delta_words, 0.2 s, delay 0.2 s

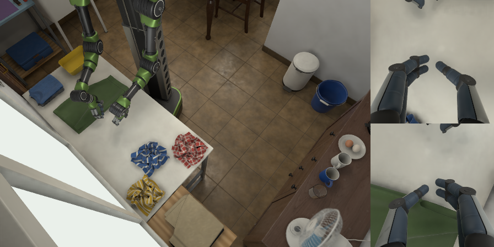R -621 1518 774, 24 89 -38, -18 -34 -92, 13, tips 0 -15 146, 12 15 147, -12 14 147. L -500 1519 726, -43 90 -11, 49 33 81, 13, tips 0 15 146, 12 -14 147, -12 -15 147. Base. Camera 1827, -3 91 42, 100 3 0

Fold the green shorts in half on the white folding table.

R right 1 up 3 away 7 tipaway 0 close 1t500500499i500500500m500501500 L right 1 up 4 away 6 tipaway 0 open 1t500500500i500499500m500500500 B413514412
